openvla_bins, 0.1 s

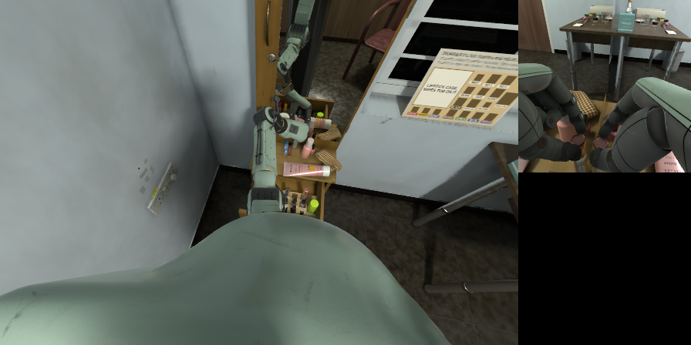R 184 -188 982, 18 0 98, 95 27 -17, 9, tips 19 37 149, 21 76 150, 9 54 76, -14 51 67. Base. Camera 1005, 0 -51 -86

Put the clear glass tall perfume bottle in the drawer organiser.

128 128 128 128 128 128 21 128 127 128 128 128 128 128 128 128 128 128 128 128 128 128
